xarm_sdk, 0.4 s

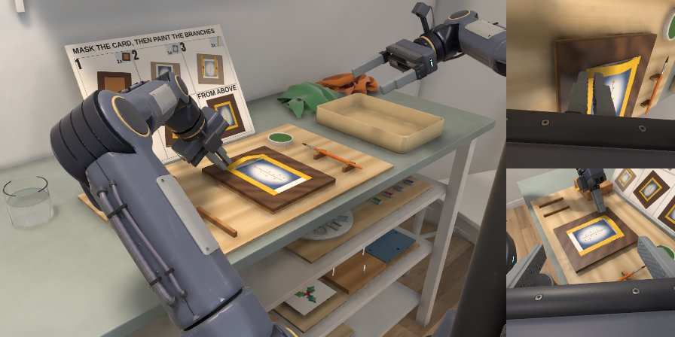R 529 -259 223, 11 91 -41, 99 -12 0, 110. L 601 44 49, 20 -58 -79, 25 -75 61, 6. Base. Camera -265 373 506, 81 -37 -45, -41 -91 3
right.set_servo_cartesian([529.2, -259.4, 222.5, -179.9, -65.9, 82.8])
right.set_gripper_position(850)
left.set_servo_cartesian([601.2, 43.8, 48.7, 142.1, 0.0, 18.8])
left.set_gripper_position(46)
base.move(0.0, 0.0, 0.0)

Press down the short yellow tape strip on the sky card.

right.set_servo_cartesian([529.2, -259.2, 222.5, -179.9, -65.9, 82.8])
left.set_servo_cartesian([602.5, 39.5, 67.2, 142.1, 0.0, 18.7])
left.set_gripper_position(62)
